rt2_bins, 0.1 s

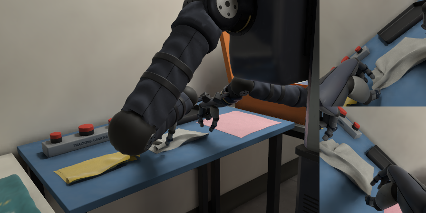R 355 1 50, 21 0 -98, 96 19 21, 15, tips 15 26 124, 15 68 126, 6 44 74, -10 40 66, -21 39 59. L 353 192 50, 21 -1 -98, -98 -4 -21, 15, tips 15 -26 124, 15 -68 125, 7 -44 74, -10 -40 66, -22 -39 59. Base. Camera -507 734 441, 82 -51 -26, -54 -84 -6

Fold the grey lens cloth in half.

0 138 128 129 128 138 131 232 127 123 130 127 131 130 127 128 128 128 128 129 128 128 129 134 129 128 127 139 121 255 130 113 125 130 142 125 128 128 126 128 127 126 128 127 127 128 128 128
